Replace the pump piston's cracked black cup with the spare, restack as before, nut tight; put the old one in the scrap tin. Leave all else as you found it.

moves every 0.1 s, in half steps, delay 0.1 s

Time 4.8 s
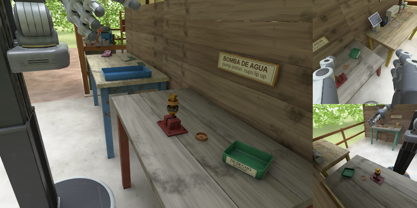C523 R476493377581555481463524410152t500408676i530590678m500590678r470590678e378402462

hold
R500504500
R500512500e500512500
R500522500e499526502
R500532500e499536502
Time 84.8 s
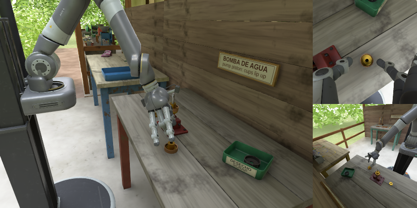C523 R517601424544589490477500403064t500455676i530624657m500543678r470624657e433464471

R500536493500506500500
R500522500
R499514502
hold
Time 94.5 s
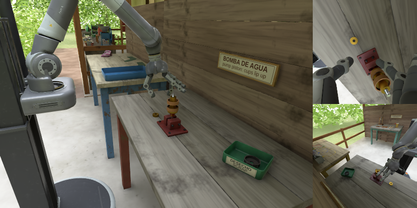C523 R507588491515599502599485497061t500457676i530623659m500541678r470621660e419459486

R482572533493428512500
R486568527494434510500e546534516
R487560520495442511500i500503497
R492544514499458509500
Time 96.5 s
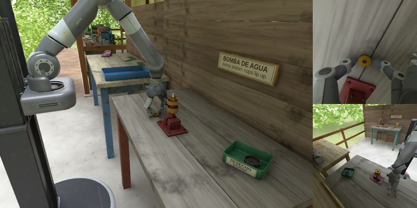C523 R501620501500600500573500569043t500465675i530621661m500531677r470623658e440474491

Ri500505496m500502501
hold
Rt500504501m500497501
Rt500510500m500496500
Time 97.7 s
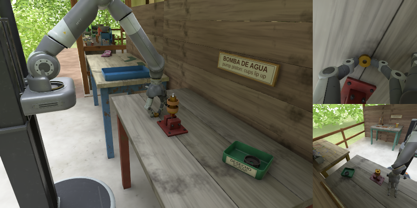C523 R501620500500600499573500569029t500472675i530619662m500525677r470618663e440474491

R501448498500480500500i500492506r500492505
R503420495500456500500t500507498i500492505r500492505
R508404491500434500500i500492505r500492505
R515398483502426501500i500492505r500492505
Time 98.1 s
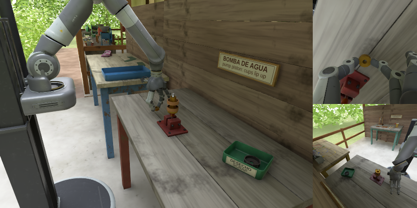C523 R502607500501600500553500585029t500473675i530608669m500525678r470609669e435469487

R521398473499424502500i500492505r500492505
R529404464499422502500i500493504r500491504
R534410460499422502500
R542418451500422500500r500495502
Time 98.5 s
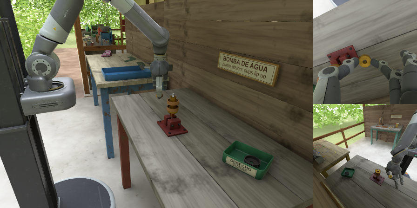C523 R507585494500600500497500600029t500473675i530599675m500525678r470598675e428461476

R549424443500424500500
R553438436499426502500
R554452435499428502500
R548472445500440500500
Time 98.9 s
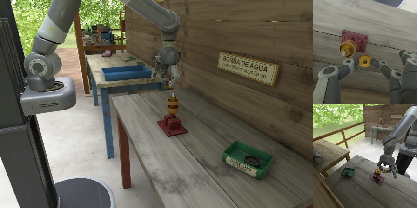C523 R517570481500600500442500581029t500473675i530598675m500525678r470595676e428460467

R536490456500456500500e522512487
R521502473500472500500
R512508488498484499500
R506508494498490499500
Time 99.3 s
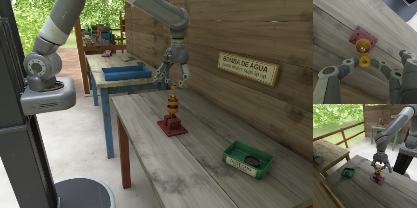C523 R524568472499600500420499560029t500473675i530598675m500525678r470595676e433462463

R504506498
R501502498501498498500
hold
hold
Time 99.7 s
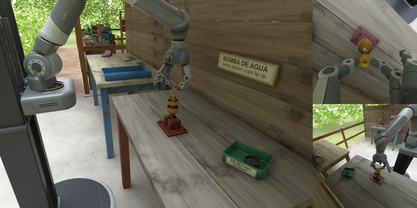C523 R525569472500600500418500557029t500473675i530598675m500525678r470595676e434463463

hold
hold
R494502491
R489504484
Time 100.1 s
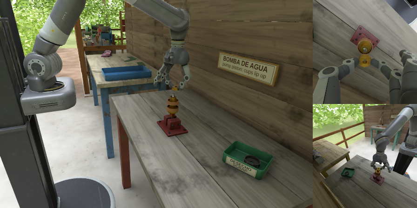C523 R525569472500600500418500557029t500473675i530598675m500525678r470595676e433463463

R488504481
R489504484
R493506489
R497506493
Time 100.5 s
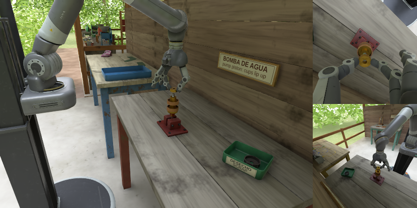C523 R522570468500600500418500557029t500473675i530598675m500525678r470595676e432462461

R499508497
R498508499
R498508499
R500508500
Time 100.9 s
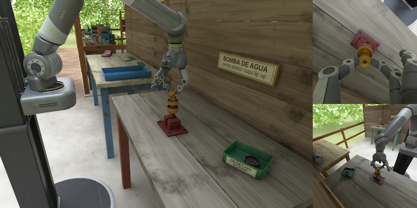C523 R522572467500600500418500557029t500473675i530598675m500525678r470595676e432462461

R500510500
R499510502
R499508502
R500508500
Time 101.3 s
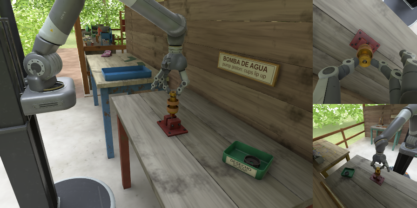C523 R522574467500600500418500557029t500473675i530598675m500525678r470595676e433462461

hold
hold
R500500500500516500500t500508498i500499500m500487496
R500502500500536500500t500510497m500485495
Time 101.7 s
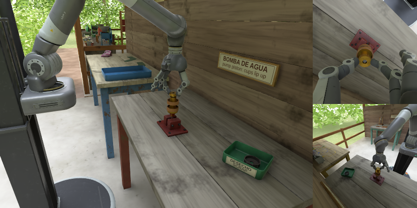C523 R522575467500600500419500559029t500473675i530598675m500525678r470595676e433463461

R500502500500564500500i500498500
R500500500500590500500i500497501
R500500500499600502500
R500502500500602500500
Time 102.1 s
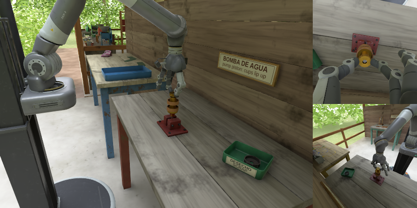C523 R522575467500600500462500592028t500473675i530595676m500524677r470595676e433463464

R500502500500602500500
R500500500500602500500
R500502500500604500500
R500500500500606500500
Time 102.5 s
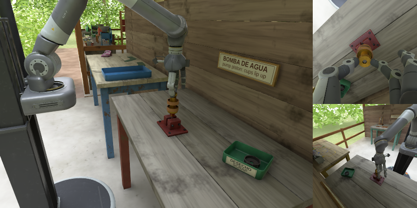C523 R522575467500600500539500592028t500473675i530595676m500524677r470595676e433463469

R500500500500608500500e500506531
R500502500500608500500
R500500500500606500500
R500500500500606500500
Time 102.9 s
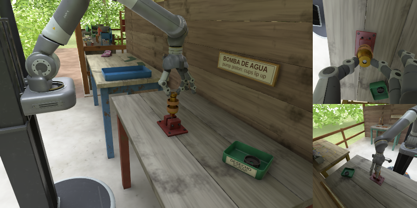C523 R522575467500600500594500534028t500473675i530594676m500524677r470595676e433464475

R500502500500608500500
R500502500501608498500
R500500500501608498500e500510538
R498502499500606500500
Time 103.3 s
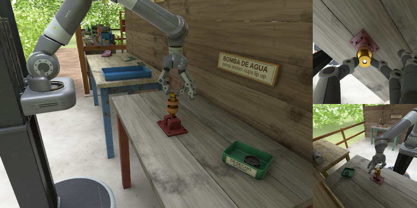C523 R522575467500600500588500453028t500473675i530594676m500524677r470595676e433466481

R500502500499606502500
R500500500500606500500
R500502500500606500500
R499502502500608500500
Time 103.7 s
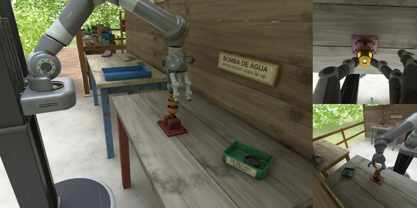C523 R522575467500600500526500403028t500473675i530594676m500524677r470595676e433469490

R500500500500608500500
R500502500500606500500e505530550
R499502502500606500500
R499502502500608500500
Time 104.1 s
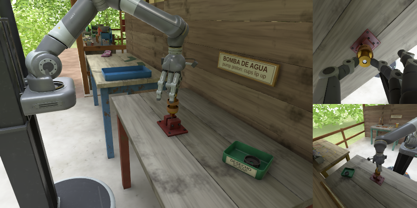C523 R522575467500600500446500416028t500473675i530594676m500524677r470595676e434474499

R500502500499608502500
R500502500499606502500
R500502500500606500500
R500502500500606500500
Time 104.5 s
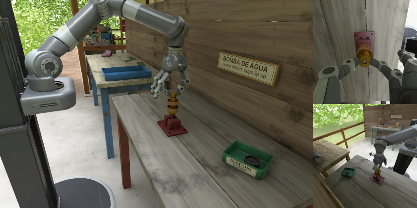C523 R522576467500600500401500483028t500473675i530594676m500524677r470595676e436483510

R500502500500608500500
R500502500500608500500
R500502500500606500500
R500502500502604501500
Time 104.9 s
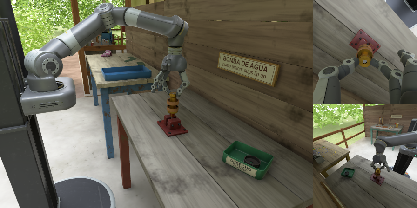C523 R522576467501600500421501562028t500473675i530594676m500524677r470595676e438494519

R500502500502574501500
R500502500500530500500
hold
hold
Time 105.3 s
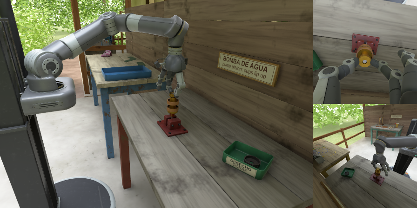C523 R522576467501600500455500589028t500473675i530594676m500524677r470595676e441503524

Rt500507498m500490497e504508500
R500502500501496503500t500502500m500498500e505516503
R500502500499488502500t500499500m500501500
R500502500500474500500t500498500m500502500
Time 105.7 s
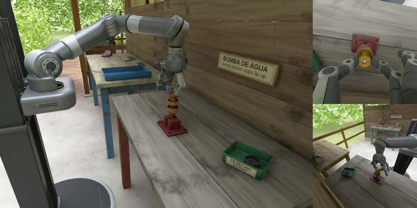C523 R522576467500600500452500588030t500472676i530594676m500525678r470595676e441505524

R500502500500440500500t500496500m500503500
R498502499500408500500
R498500499500394500500
R499498497500392500500i500507497m500501500r500507497
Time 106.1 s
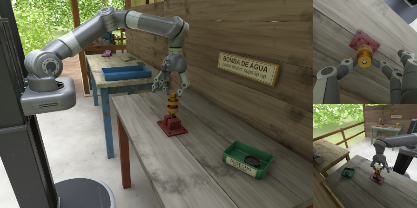C523 R522576467500600500414500552036t500469676i530594676m500528678r470595676e439498521

R501498498500392500500i500518490m500502500r500516492
R500500500500392500500t500499500i500520489r500517490
R498500499500392500500i500518488r500516489
R501500498500392500500i500513490r500515489
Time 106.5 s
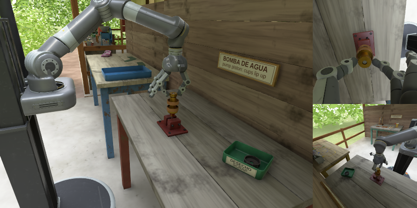C523 R522576467500600500404500471039t500468676i530614666m500530678r470610668e437485512

R501500498500394500500i500505495
R501500498500394500500i500508493r500506495
R500500500501394498500i500503497r500502498
R500500500501394498500i500504497
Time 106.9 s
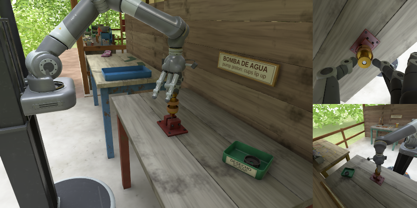C523 R522576467500600500457500410039t500467676i530620661m500530678r470623658e435476501

R501500498500392500500i500505496
R503500499500392500500i500505496r500501499e500482462
R502500501500394500500i500504496
R499500502500394500500
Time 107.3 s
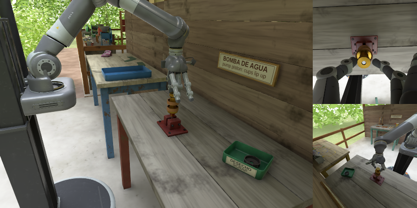C523 R522577467500600500538500408039t500467676i530624658m500530678r470624657e434470491

R500498500500394500500i500502498
R500500500500392500500i500503497
R502502501500392500500
R500502500500394500500i500505496
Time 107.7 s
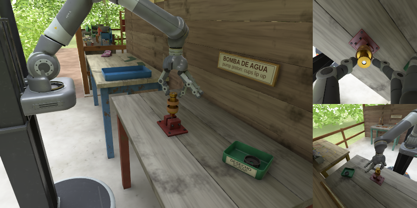C523 R522577467500600500594500466039t500467676i530621660m500530678r470625657e434467483

R499500502500394500500
R499500502500392500500i500503497
R500500500500392500500
R500500500500394500500
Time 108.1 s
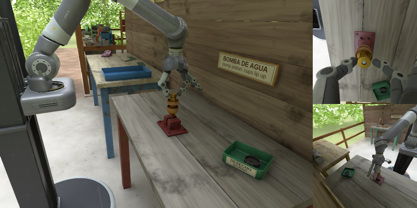C523 R522577467500600500588500547040t500467676i530625657m500530678r470625657e434465475

R499500502500394500500e503496480
R497502501500392500500
R497502501500394500500
R499500497500398500500
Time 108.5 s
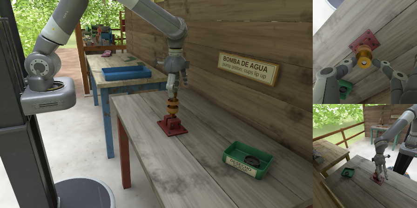C523 R522577468500600500525500597040t500467676i530625657m500530678r470625657e434464470

R501500498500398500500
R500500500500398500500
R499500502500398500500
R498500499500400500500
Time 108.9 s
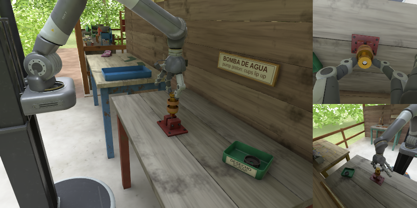C523 R522577467500600500448500586040t500467676i530625657m500530678r470625657e434463464

R500500500500430500500
R500500500500472500500
hold
hold
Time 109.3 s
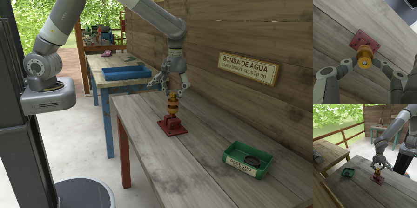C523 R522577467500600500418500557040t500467676i530625657m500530678r470625657e434463461

Rt500501500m500499500
R500500500500502500500t500505500m500496500
R500500500500504500500
R500500500500506500500t500505500m500496500
R500500500500516500500t500499500m500496500
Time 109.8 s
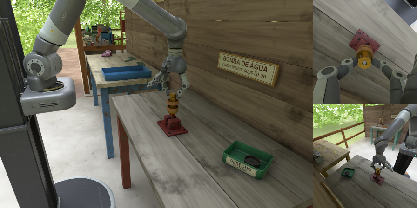C523 R522577467500600500419500558034t500470676i530625657m500527678r470625657e434463461

R500500500500530500500t500501500m500499500
R500500500500560500500t500506498i500497503m500491497r500497503
R502500501500588500500t500512496i500493506m500483494r500493506
R500500500500600500500t500515495i500493506m500478492r500493506e498502529
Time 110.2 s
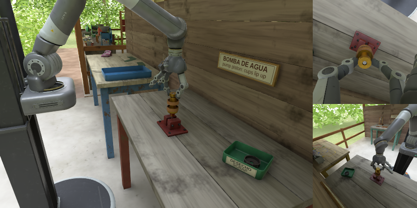C523 R522577467500600500437500578032t500471676i530625657m500526678r470624657e434463462

R500500500500602500500i500492506m500480493r500492506
R500500500500604500500t500514496i500492506r500492506
R500500500500606500500i500492506r500492506
R500500500500606500500i500492505r500492505
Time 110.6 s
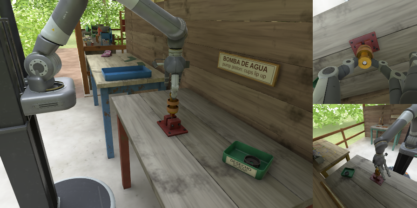C523 R522577467500600500511500599028t500473675i530615665m500524677r470615665e434464468

R500500500500606500500i500492505r500492505
R500500500500608500500i500492505r500492505
R500500500500608500500i500492505r500492505
R500500500500606500500i500493504r500493504
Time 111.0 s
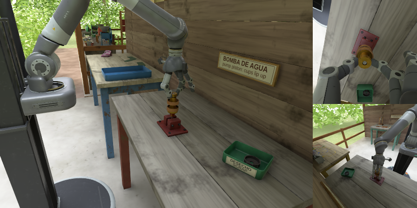C523 R522577467500600500581500559028t500473675i530605671m500524677r470605671e434464474

R500500500500606500500e501508536
R500500500500608500500
R500500500500608500500
R500500500500606500500
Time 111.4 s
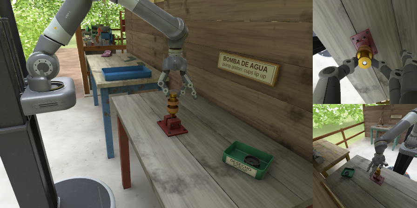C523 R522578467500600500598500481028t500473675i530599675m500524677r470599675e434466481

R500500500500606500500
R500500500500608500500
R500500500500608500500e502520543
R500500500500606500500
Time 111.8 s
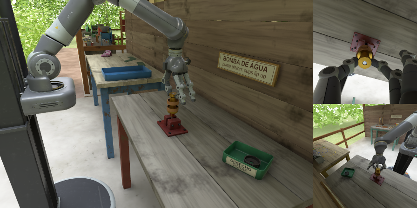C523 R522578467500600500552500414028t500473675i530599675m500524677r470598675e434469488

R500500500500606500500
R500500500500608500500
R500500500500606500500
R500500500500606500500
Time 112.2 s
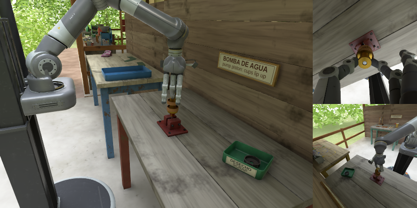C523 R522578467500600500472500404028t500473675i530599675m500524677r470598675e435474498

R500500500500608500500
R500500500500608500500e510546553
R500500500500606500500
R500500500500606500500
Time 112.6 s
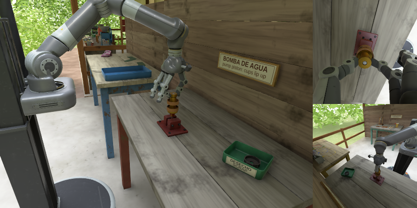C523 R522578467500600500410500456028t500473675i530599675m500524677r470598675e436482509

R500500500500606500500
R500500500500606500500
R500500500500606500500
R500500500502608501500
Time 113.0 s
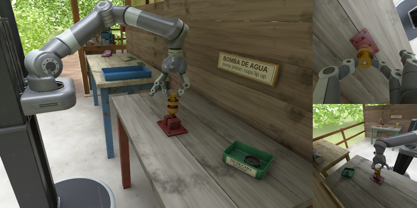C523 R522578467501600500407501536028t500473675i530599675m500524677r470598675e438494519

R500500500502604501500
R500500500500568500500
R500500500500526500500
hold
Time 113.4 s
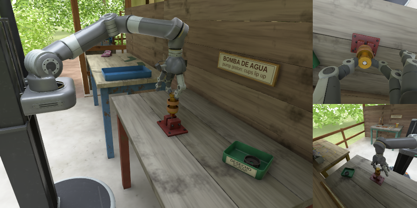C523 R522578467500600500453500588028t500473675i530599675m500524677r470598675e441506524

hold
Rt500508497m500488496r500499500e500508504
R500500500500496500500t500501500m500498500r500499500e504516505
R500500500500488500500t500499500m500501500r500501500e504516505
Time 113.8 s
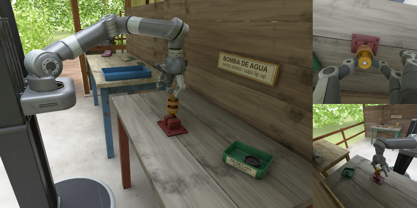C523 R522578467500600500455500589028t500473675i530599675m500524677r470598675e442507525

R498500499500474500500t500498500m500502500r500501500
R498502499500440500500t500497500m500503500
R498500499500408500500t500497500
R498498499500394500500m500502500
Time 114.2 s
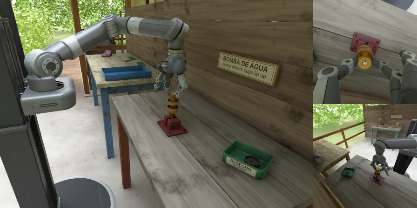C523 R522578467500600500434500575034t500470676i530599675m500527678r470599675e441505524

R501498498498392499500i500505497r500505497
R501500498498392499500t500499500i500515491r500514491
R500500500500392500500i500516490m500501500r500519487
R498498499500392500500i500515489m500501500r500516489
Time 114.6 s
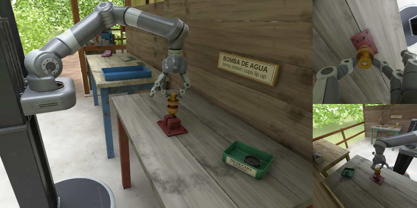C523 R522578467500600500400500502038t500468676i530604672m500529678r470604672e438491517

R501498498500394500500i500512490m500501500r500512491
R501500498500398500500i500509492r500508494
R501500498500400500500i500506495
R500498500500400500500r500502498
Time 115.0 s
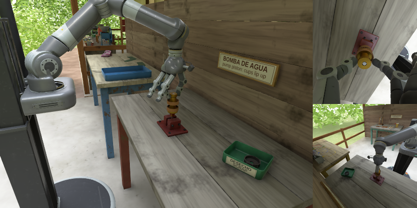C523 R522578467500600500431500428039t500468676i530621659m500530678r470622659e436480506

R500498500500396500500i500502499
R500500500500394500500r500501499
R500500500500394500500r500504496
R500498500500394500500
